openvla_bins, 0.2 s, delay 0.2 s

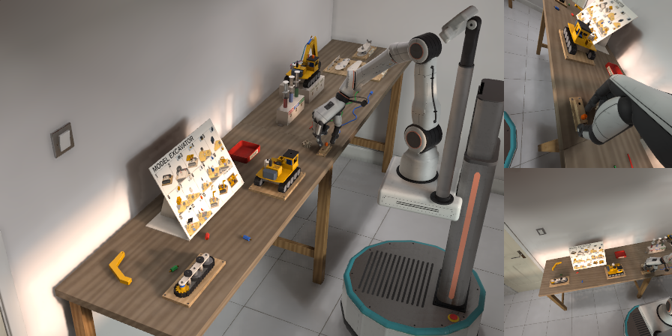R 328 -117 2861, 1 85 53, -92 22 -34, 20, tips 21 36 177, 22 94 178, 9 61 105, -14 57 93, -31 56 85. Base. Camera 1447, 0 -85 -53

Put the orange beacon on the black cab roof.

128 128 128 128 128 128 16 128 130 128 128 125 128 128 128 128 128 128 128 128 128 128 128 128 128
